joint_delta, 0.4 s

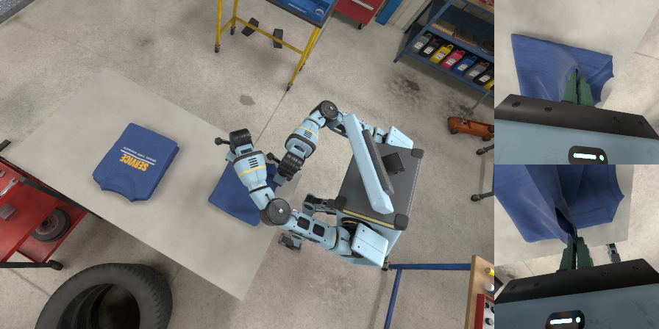R joints 130 -5 -87 83 -79 94 -91, 428 112 1001, 1 0 -100, -1 -100 0, 5. L joints 127 15 -88 55 -86 97 42, 647 126 1002, 2 -1 -100, 1 -100 1, 5. Torso joints 386. Base. Camera 522 578 2043, 5 -40 -91, -87 -46 15

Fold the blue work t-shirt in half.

R472543485555486482508501 L477467493478493483509502 B500500500
